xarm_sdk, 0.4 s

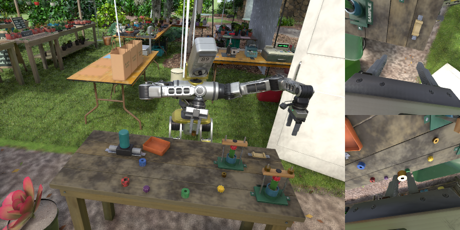R 471 -27 1022, 41 -10 -91, 23 97 0, 23. L 436 479 1043, 0 0 -100, -99 10 0, 80. Base. Camera 1429 -132 1641, -88 -1 -48, -3 100 3
right.set_servo_cartesian([470.9, -26.9, 1022.3, -179.8, 25.1, 167.0])
right.set_gripper_position(175)
left.set_servo_cartesian([435.8, 478.8, 1043.2, 179.8, 0.2, -96.0])
left.set_gripper_position(621)
base.move(0.0, 0.0, 0.0)

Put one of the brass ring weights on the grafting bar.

right.set_servo_cartesian([457.7, 74.8, 1034.3, -179.8, 25.4, 172.5])
right.set_gripper_position(2)
left.set_servo_cartesian([435.7, 478.8, 1043.2, 179.8, 0.2, -96.0])
